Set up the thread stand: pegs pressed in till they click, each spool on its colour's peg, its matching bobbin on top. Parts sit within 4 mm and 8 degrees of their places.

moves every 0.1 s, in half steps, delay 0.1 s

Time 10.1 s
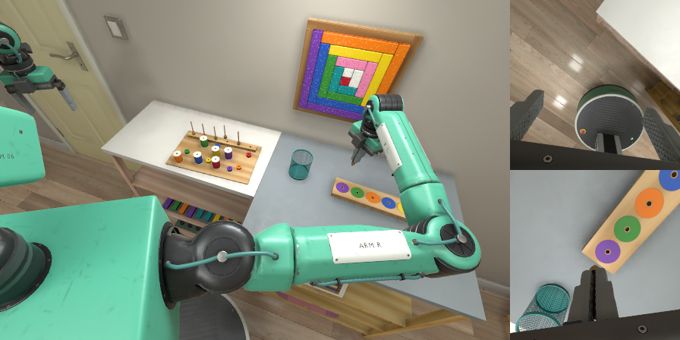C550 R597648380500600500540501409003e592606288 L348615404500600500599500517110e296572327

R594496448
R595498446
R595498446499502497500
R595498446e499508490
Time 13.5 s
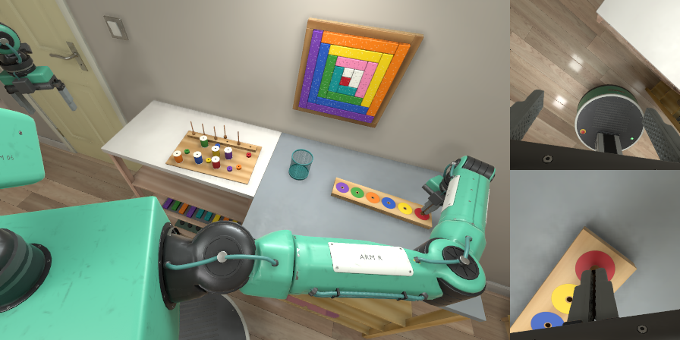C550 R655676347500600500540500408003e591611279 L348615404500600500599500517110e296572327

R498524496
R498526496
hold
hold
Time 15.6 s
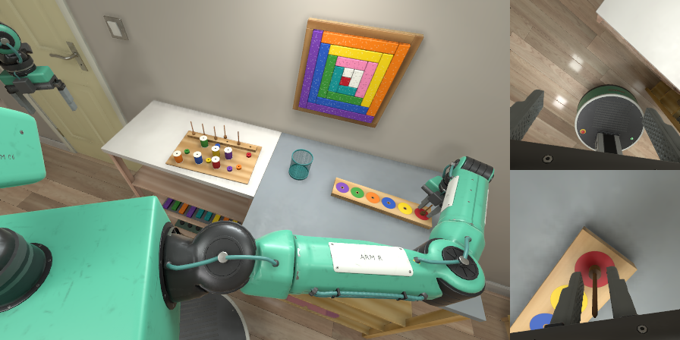C550 R655675346500600500540500408026e591611279 L348615404500600500599500517110e296572327

R494406499e502492501
R487396502e501492503
R460412518e500498500
R427440534500500500504
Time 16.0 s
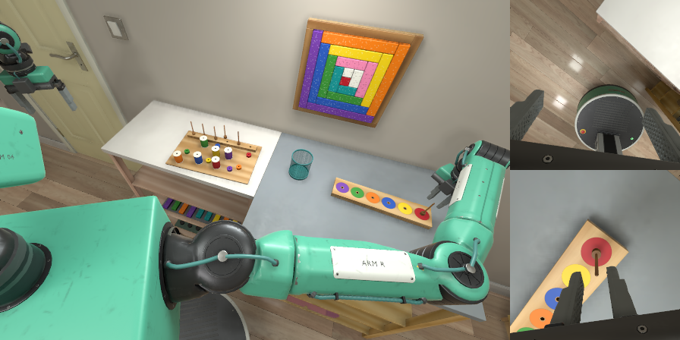C550 R653656348500600500540500408026e591609278 L348615404500600500599500517110e296572327

R407468546
R398488550
R395498551e500502504
R395500551501498503500e500504512
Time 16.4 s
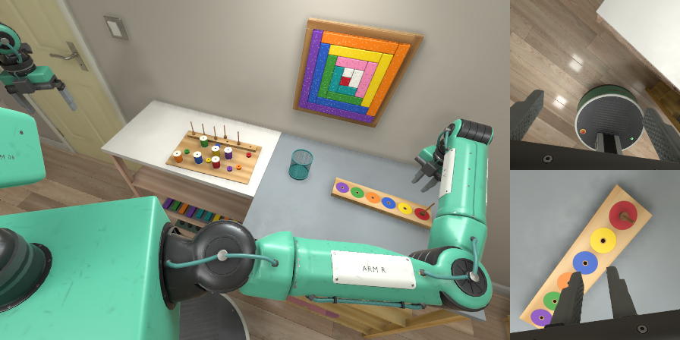C550 R634650358501600500539499408030e591610277 L348615404500600500599500517110e296572327

R395498551e502496517
R394498552e502490524
R394498552e502490536
R395498551e501490538
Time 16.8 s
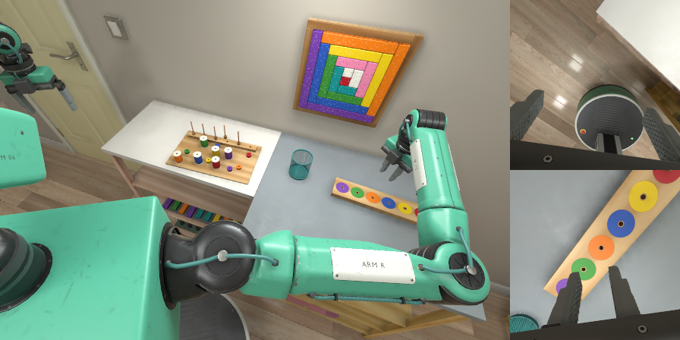C550 R615650368501600500540500408030e592609279 L348615404500600500599500517110e296572327

R396498549501500503500
R395498551
R397500552
R397498552
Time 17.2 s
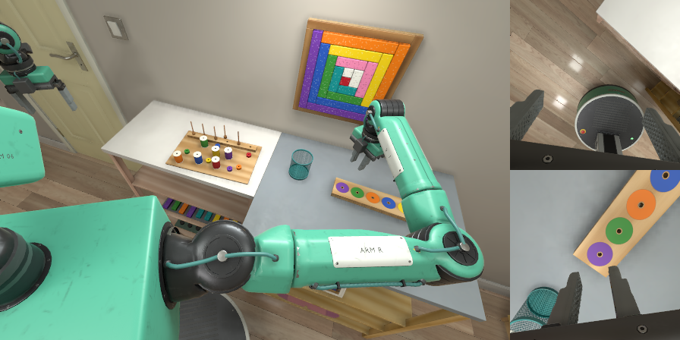C550 R593650380500600500540500408030e592606287 L348615404500600500599500517110e296572327

R397498552
R396498549
R396498549
R398496550
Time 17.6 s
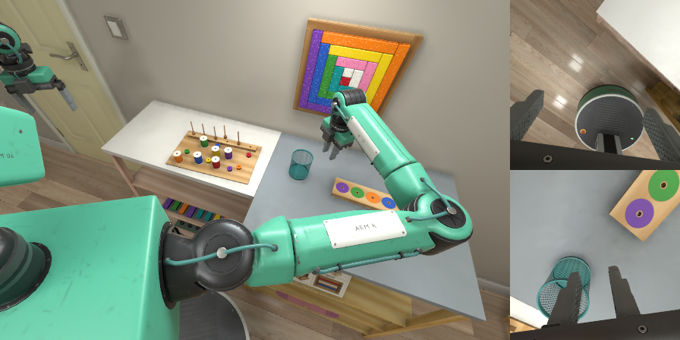C550 R571651391501600500540500408030e591601301 L348615404500600500599500517110e296572327

R398496550
R398498550e471470583
R398498550e464468590
R397494552e460472590
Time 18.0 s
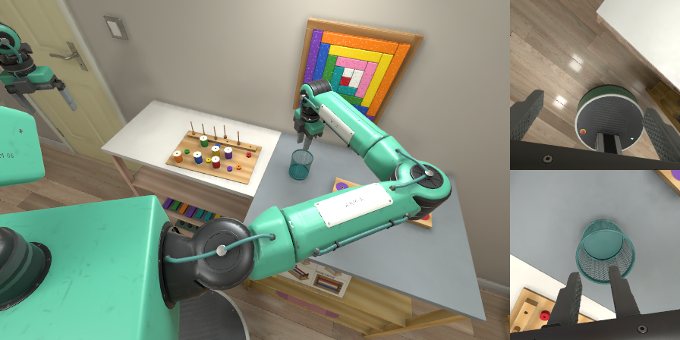C550 R550651403501600500540500408030e586595317 L348615404500600500599500517110e296572327

R398498550499498502500e454474589
R396498549e447474589
R398496550502500501500
R398496550
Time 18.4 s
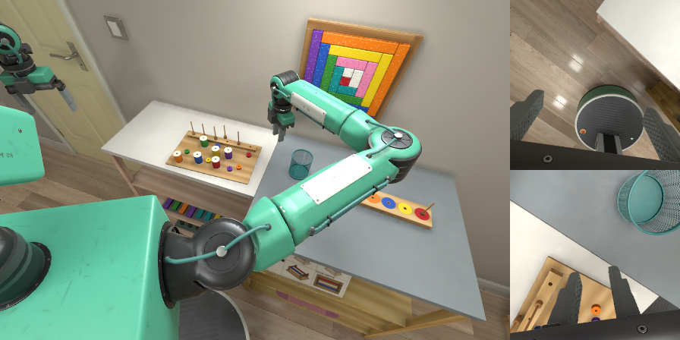C550 R528651415500600499541499409030e577589336 L348616404500600500599500517110e296572327

R400498551
R398500550
R401506547e422488575
R408516544
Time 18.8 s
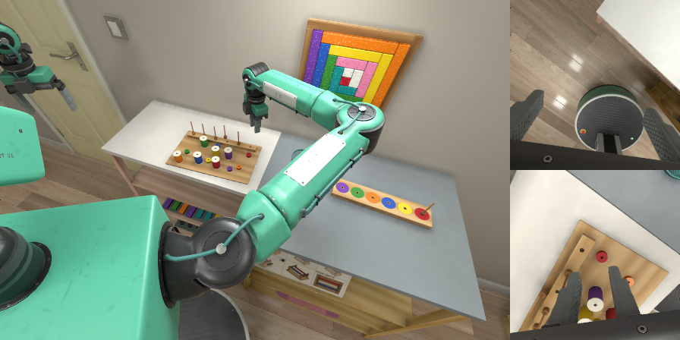C550 R504651428500600500541500409030e559586357 L348615404500600500599500517110e296572327

R435530532
R466540515
R489526503
hold
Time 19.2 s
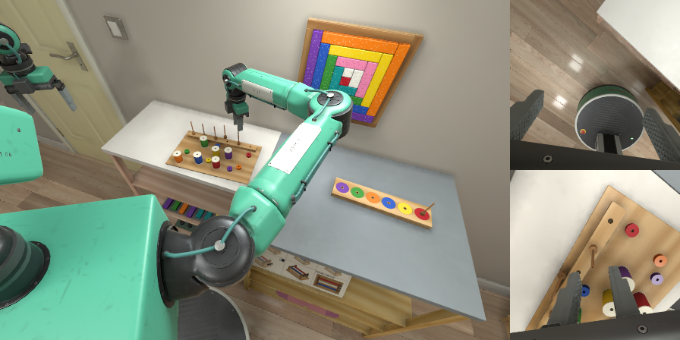C550 R492657434500600500541500409030e552587363 L347616404500600500599500517110e296572327

hold
hold
hold
R501500498
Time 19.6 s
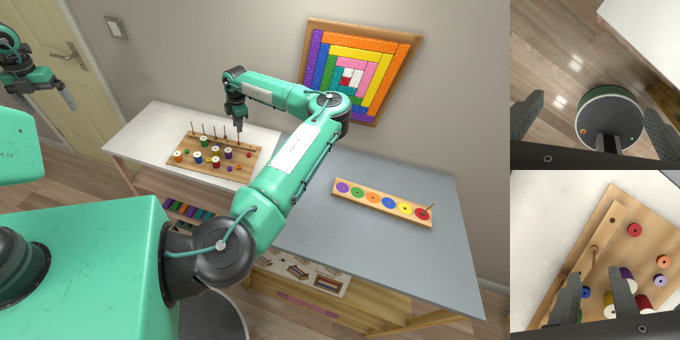C550 R492658434500600500541500409030e551588364 L348615404500600500599500517110e296572327

hold
R504500498
hold
hold
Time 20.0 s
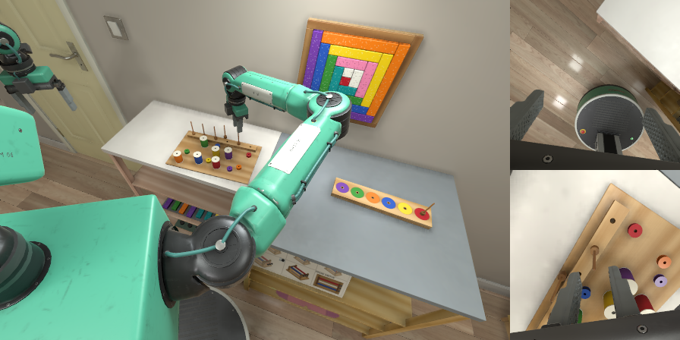C550 R492658434500600500541500409030e552588364 L347615404500600500599500517110e296572327

R499498497
hold
R498506499
R498522499
R498546499
R498568499
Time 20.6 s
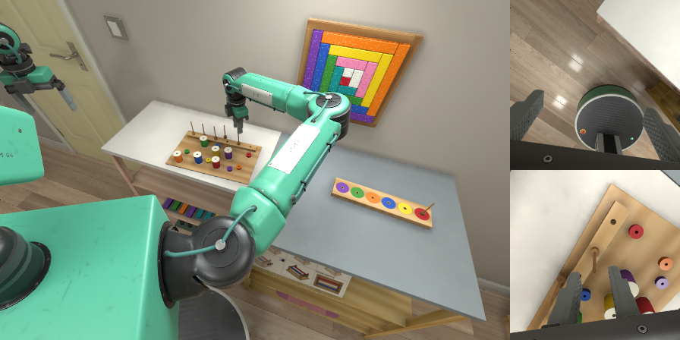C550 R492661434500600500541500409030e551589364 L347615404500600500599500517110e296572327

R498572499
R501552498
R501528498
R499510497
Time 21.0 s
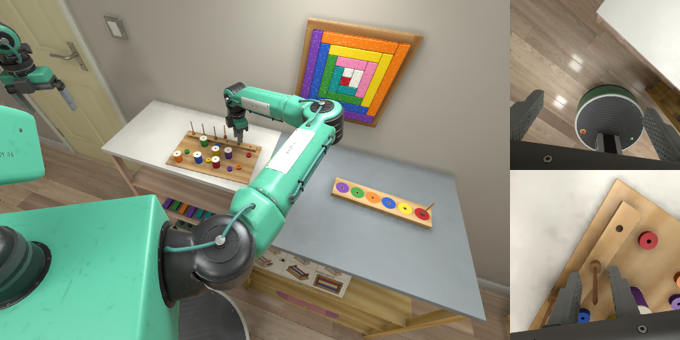C550 R492674434500600500541500409030e550595365 L348615404500600500599500517110e296572327

R499502497
hold
R501498498500500500470
hold
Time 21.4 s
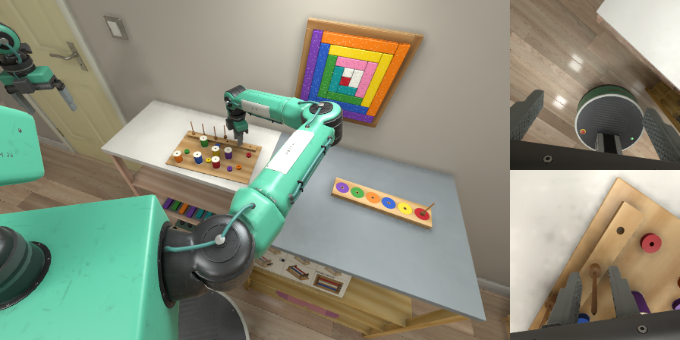C550 R492676434500600500541500409030e550596366 L347615404500600500599500517110e296572327

hold
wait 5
R499496497
hold
hold
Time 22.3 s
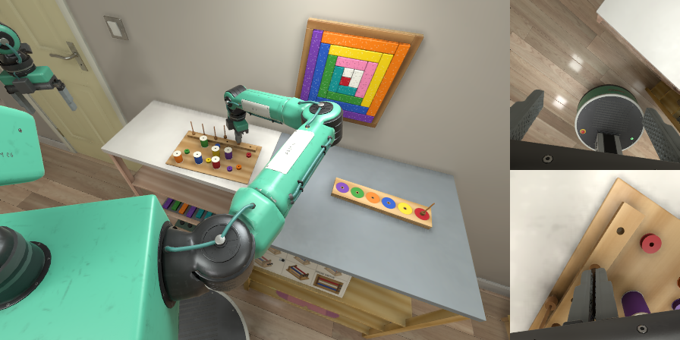C550 R492676434500600500541500409003e550596366 L348615404500600500599500517110e296572327

R499498497
hold
R499492497
R499468497e497484501
R502438497e502472497
R514414492e510466490
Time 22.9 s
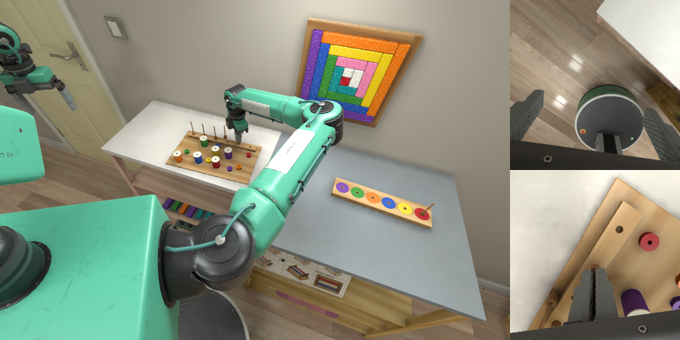C550 R492673434500600500541500409003e550594365 L348615404500600500599500517110e296572327

R529404482e525464477
R549410471
R568426461
R583448455
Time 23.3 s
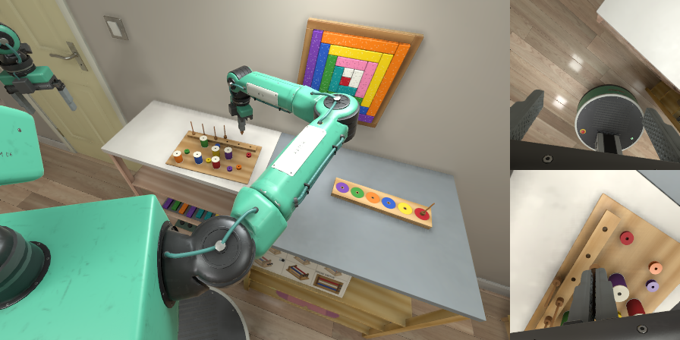C550 R498655431500600501541501409003e557587359 L347615404500600500599500517110e296572327

R591468450
R594484448
R595492446
R595496446
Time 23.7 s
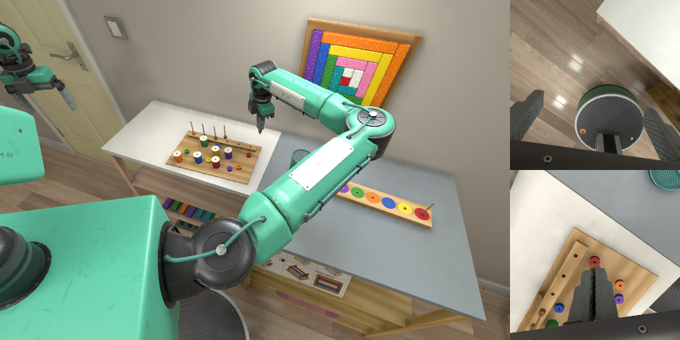C550 R517647421500600500541501409003e571587345 L348615404500600500599500517110e296572327

R596498449
R597498447
R595498446
R595498446
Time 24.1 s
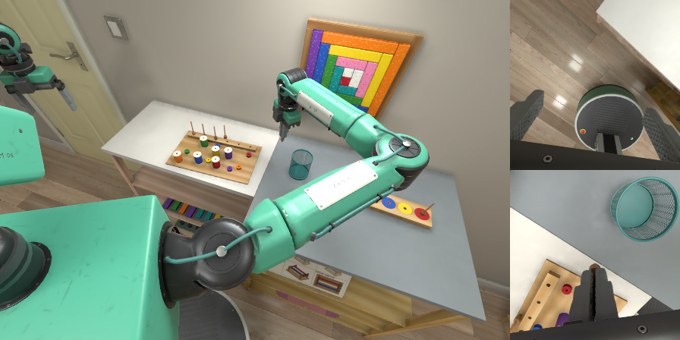C550 R537647409499600500541500409003e582592327 L348615404500600500599500517110e296572327

R595498446
R594498448
R594498448
R595498446
